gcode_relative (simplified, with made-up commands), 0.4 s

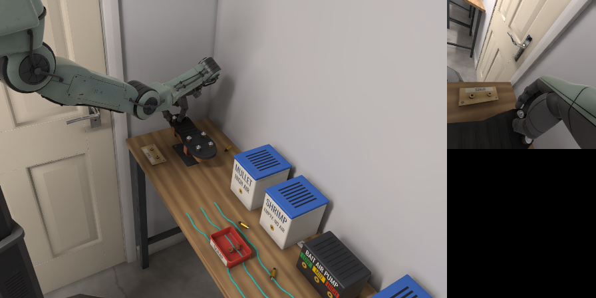R 688 102 120, 0 0 -100, -38 93 0, 22, tips 19 35 148, 31 77 150, 8 76 150, -13 48 80. Base. Camera -297 -788 1014, 66 43 -62, 60 -79 9

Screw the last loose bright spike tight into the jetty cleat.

G91 G1 X0.0 Y0.0 Z0.0 A0.0 B0.0 C-0.4 S7.4
M100 (thumb) 0.2 4.7 0.0
M100 (index) 0.0 -7.3 0.1
M100 (middle) 0.0 -6.2 0.1
